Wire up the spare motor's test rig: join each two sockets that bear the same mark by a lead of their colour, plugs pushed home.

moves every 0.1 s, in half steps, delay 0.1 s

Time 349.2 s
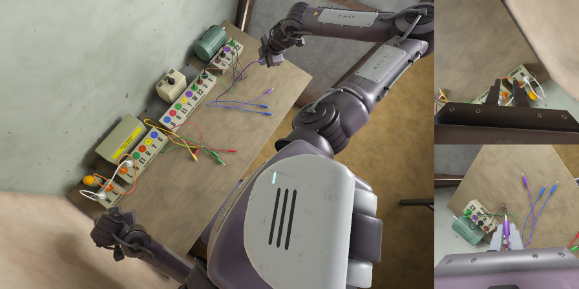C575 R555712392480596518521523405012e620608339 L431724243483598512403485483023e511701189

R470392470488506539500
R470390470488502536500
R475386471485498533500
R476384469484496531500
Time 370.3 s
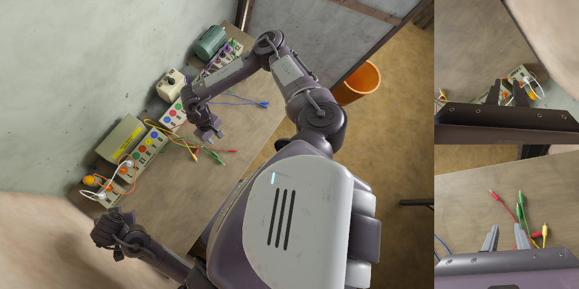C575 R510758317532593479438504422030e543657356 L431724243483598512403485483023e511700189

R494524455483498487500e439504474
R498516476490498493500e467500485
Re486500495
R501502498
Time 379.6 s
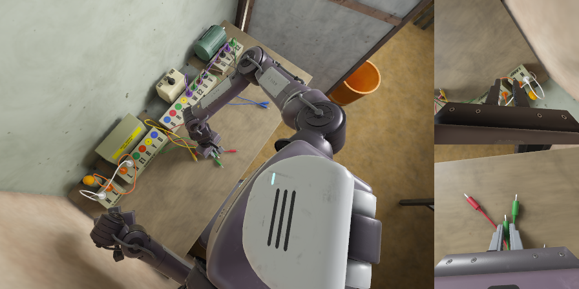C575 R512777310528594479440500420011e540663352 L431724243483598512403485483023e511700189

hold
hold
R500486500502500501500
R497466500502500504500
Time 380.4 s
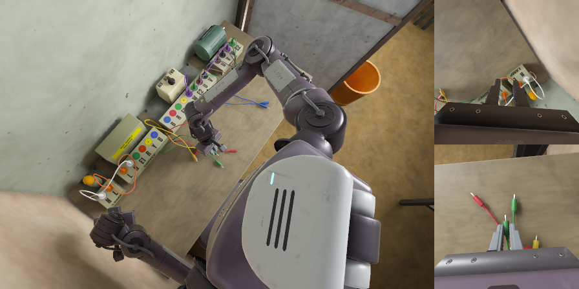C575 R509764312516597484442496418011e550654360 L431725243483598512403485483023e511700189

R481466525510500556500
R478464541512506554500
R475460559513514553500
R473456572515522549500
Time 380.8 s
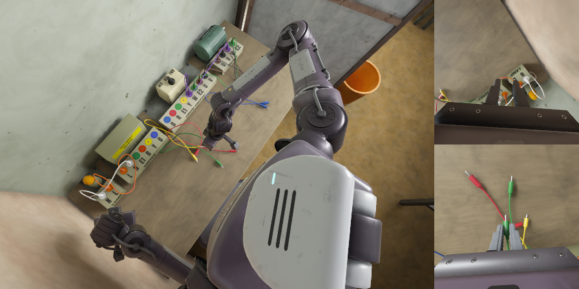C575 R505755319475597492446480418011e576646363 L431724243483598512403485483023e511700189

R469458580518522546500e584468489
R465462582522520544500e557480488
R456470577533514535500e516500495
R452482569543510526500
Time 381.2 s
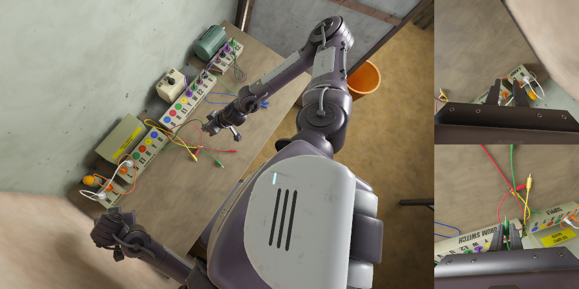C575 R497746337445583513441473424011e588643361 L431724243483598512403485483023e511700189

R445496556551504516500
R442506549554502508500
R432514556546502512500
R423522567534500518500e419552491
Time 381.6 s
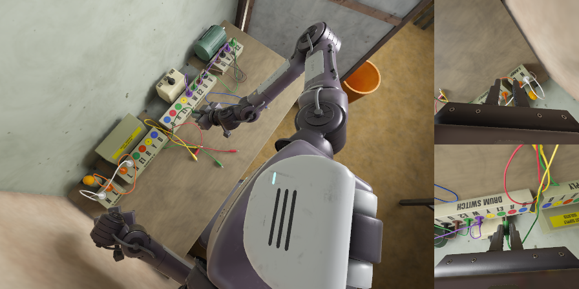C575 R485745349437566542441495420011e575653361 L431724243483598512403485483023e511700189

R430534562524500518500e429542488
R441542548513500515500e442540483
R462542526e459532484
R482536511503498502500
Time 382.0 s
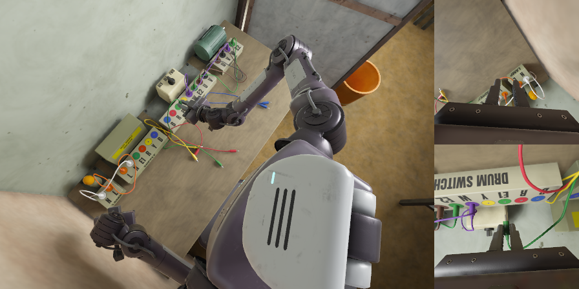C575 R471752362431551551440500420011e562662358 L431724243483598512403485483023e511700189

R493520502
R498508499500500500500
hold
hold
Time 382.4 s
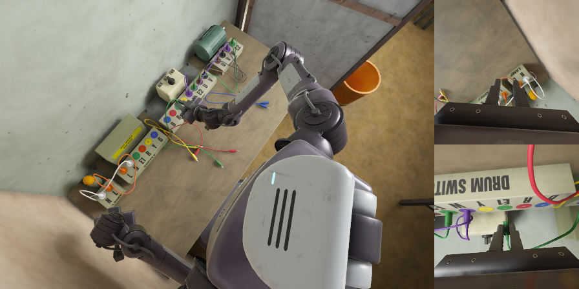C575 R469756363430550551441500419011e560663357 L431724243483598512403485483023e511700189

R501508498502500501500
R503514500
R503516500500500503500
R500512500
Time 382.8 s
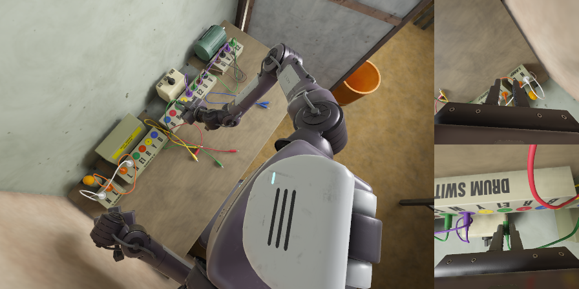C575 R469758364430549552441500419011e560665356 L431724243483598512403485483023e511700189

R500514500
R501514498
R502516497
R502518497
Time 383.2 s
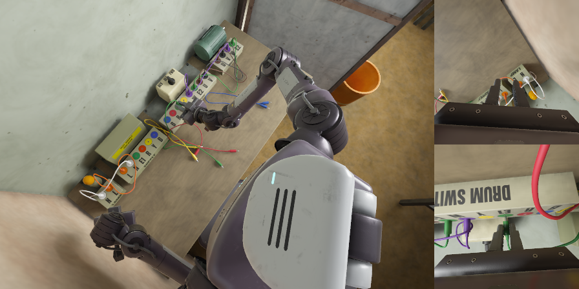C575 R469760364429548552441500419011e559667355 L431724243483598512403485483023e511700189

R502520497
R504520495
R505524496
R505526496
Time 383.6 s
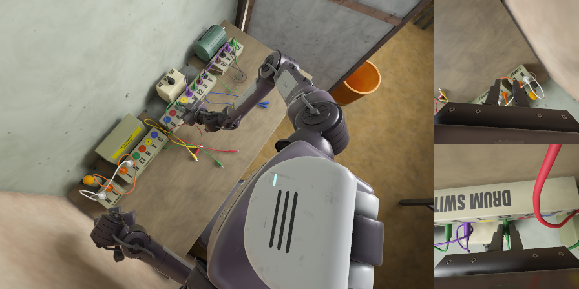C575 R469762364429547552440500420011e558669353 L431724243483598512403485483023e511700189

R505522496
R505520496
R502514497
R501506498
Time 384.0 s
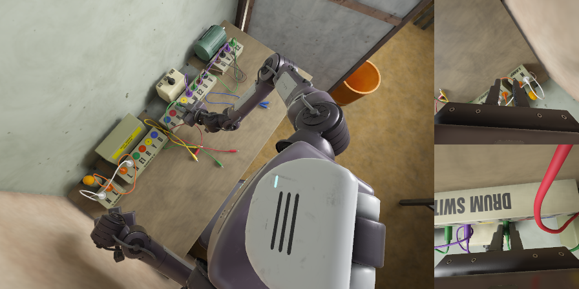C575 R469763364429546553440499420011e558670353 L431724243483598512403485483023e511700189

R501502498
R501498498
hold
hold
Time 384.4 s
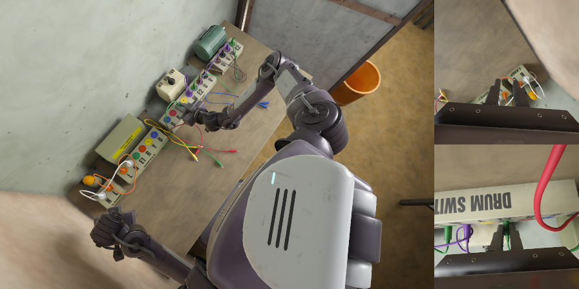C575 R469763364430549552441500419011e559669354 L431724243483598512403485483023e511700189

hold
R501498498502500501513
hold
hold
R500498500500500500500
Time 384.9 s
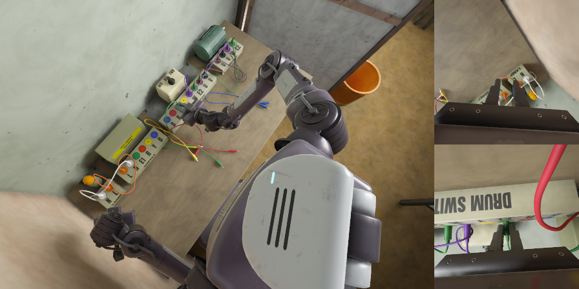C575 R469762364429548552441500419018e559669354 L431724243483598512403485483023e511700189

R501502498
hold
R504500495e495494504
R513492490
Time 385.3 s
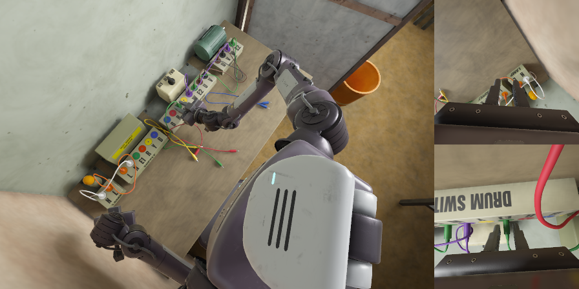C575 R469762364430549552441500419024e558668354 L431724243483598512403485483023e511700189

R523480480498500499500
R538468464491502496500
R547460448482502491500
R541462440467504487500e555446527
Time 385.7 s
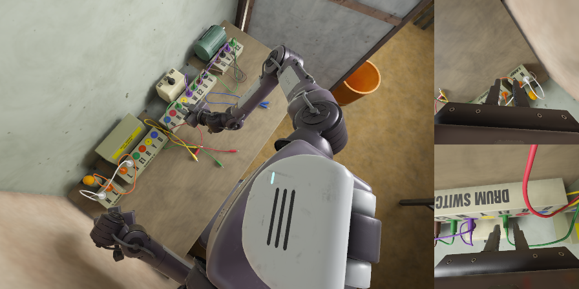C575 R476757358431553549440497420024e566662358 L431724243483598512403485483023e511700189

R527472438452508484500
R515484441450510480500
R511494446451508475500
R511504446453508472500
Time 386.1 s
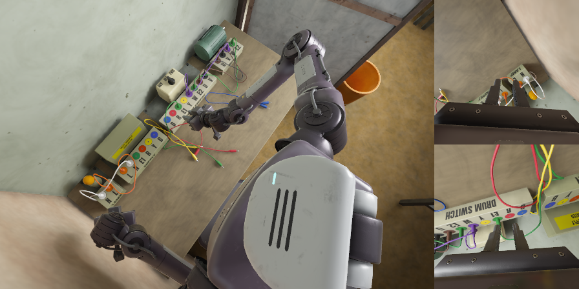C575 R481751344442575531434480427024e575653361 L431724243483598512403485483023e511700189

R511510446457508467500e468494506
R509516442462506461500
R510522437463504456500
R514522435460508454506
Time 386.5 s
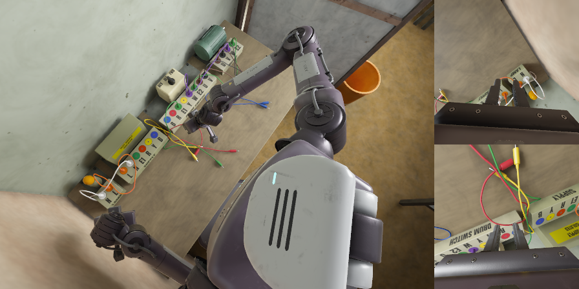C575 R483753332465594507426477437024e564654361 L431724243483598512403485483023e511700189

R516518437458512456500
R516514437457518457500
R515512441458524460500e442518481
R513514450462524464500
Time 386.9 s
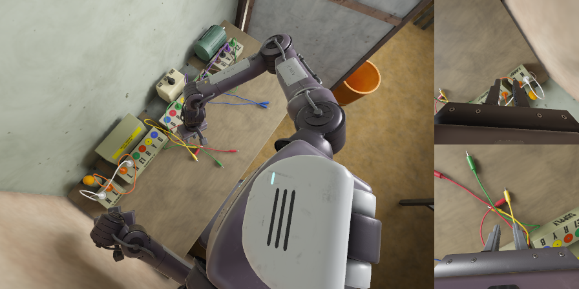C575 R486757318496597478413485452025e550659358 L431724243483598512403485483023e511700189

R512524458468516466500
R511530466473510472500
R507524478482506481500
R505516486491504488500
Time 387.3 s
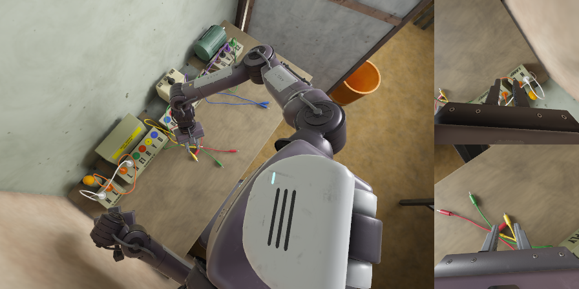C575 R488761310514589456406498465030e541665352 L431724243483598512403485483023e511700189

R502508494496502495500
R503504500
hold
hold
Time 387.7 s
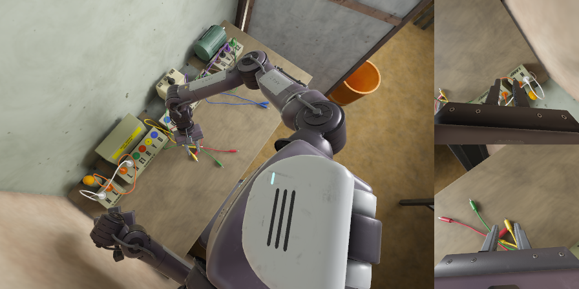C575 R489763309517586453406500466030e539665350 L431724243483598512403485483023e511700189

hold
R504506495505494504491
R506512489511488508500
R509520484516482512500
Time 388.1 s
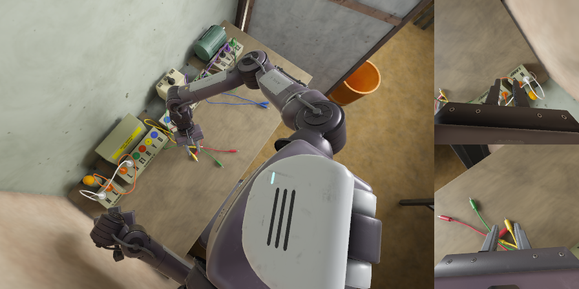C575 R489764308517589457408499462030e540666351 L431724243483598512403485483023e511700189

R513526480520476513500
R514532475525470514500
R513538473526468515500
R512542474522474511500e483510487
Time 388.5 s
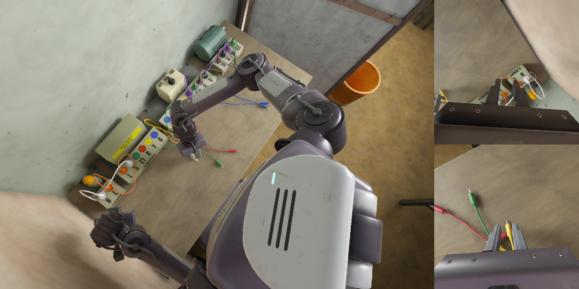C575 R492771303514596477418498443021e539667349 L431724243483598512403485483023e511700189

R512540481515482507500
R506532489509490504500
R504524495504496501479
hold
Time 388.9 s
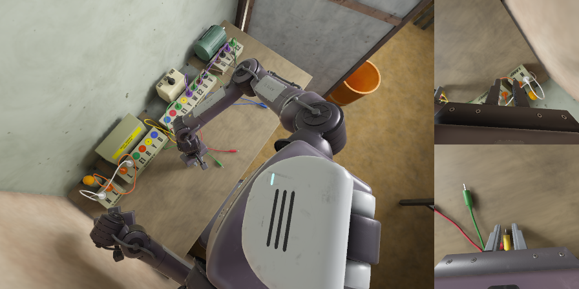C575 R493778301513598486424500435021e536670346 L431724243483598512403485483023e511700189

R503504500
hold
hold
hold
